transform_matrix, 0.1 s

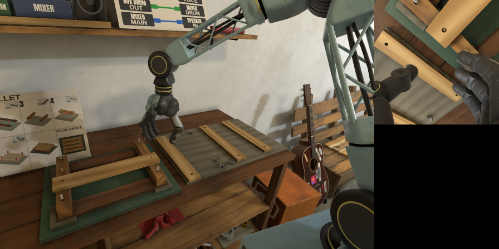R 607 317 151, 3 1 -100, 65 76 3, 62, tips 0 -44 175, 30 42 178, 0 42 178, -30 42 178. Base. Camera -59 470 546, 84 -32 -45, -33 -94 6
matrix: -0.760 0.649 0.034 0.607 0.650 0.760 0.013 0.317 -0.017 0.032 -0.999 0.151; gripper: 0.062; thumb: 0.000 -0.044 0.175; index: 0.030 0.042 0.178; middle: 0.000 0.042 0.178; ring: -0.030 0.042 0.178
base: 0.000 0.000 0.000

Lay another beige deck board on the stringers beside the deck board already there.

matrix: -0.848 0.530 0.027 0.625 0.530 0.848 0.011 0.261 -0.017 0.023 -1.000 0.141; gripper: 0.063
